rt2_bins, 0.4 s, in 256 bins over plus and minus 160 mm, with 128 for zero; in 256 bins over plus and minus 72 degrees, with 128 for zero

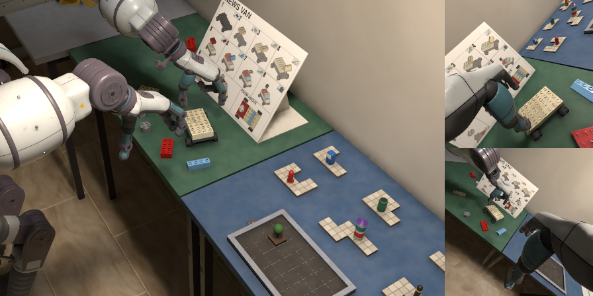R 341 -532 246, 0 0 -100, 100 0 0, 119, tips 21 -14 152, 30 130 154, 6 130 155. L 650 -349 96, 1 1 -100, -81 59 -1, 59, tips 22 -4 153, 21 -113 155, 9 -55 93. Camera -180 -1359 1103, 49 55 -67, 75 -66 2

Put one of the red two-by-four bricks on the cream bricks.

0 128 128 128 128 128 128 0 128 128 128 128 128 128 128 128 128 94 123 123 129 128 73 126 128 128 128 128 128 128 128 128 128
